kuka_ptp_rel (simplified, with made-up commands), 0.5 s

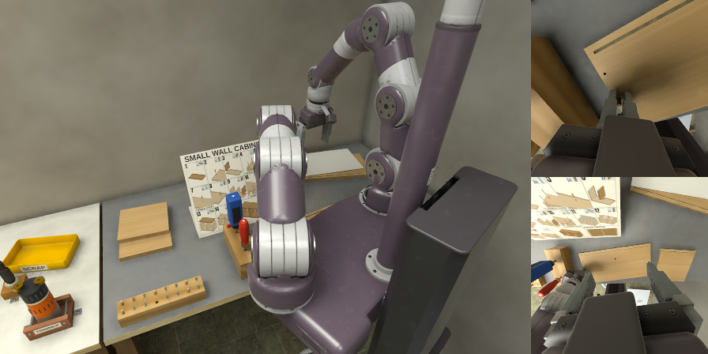R joints 15 5 15 115 0 40 -4, 382 -277 1124, 8 -2 -100, -21 -98 0, 94. L joints -42 51 28 92 -2 9 -7, 333 -56 832, 0 0 -100, -77 -64 0, 14. Torso joints 796. Base. Camera -228 487 1659, 61 -55 -57, -68 -74 -2

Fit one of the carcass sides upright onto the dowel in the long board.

L: PTP_REL {A1 0.06, A2 -3.70, A3 -0.34, A4 2.53, A5 0.21, A6 1.50, A7 -0.27}
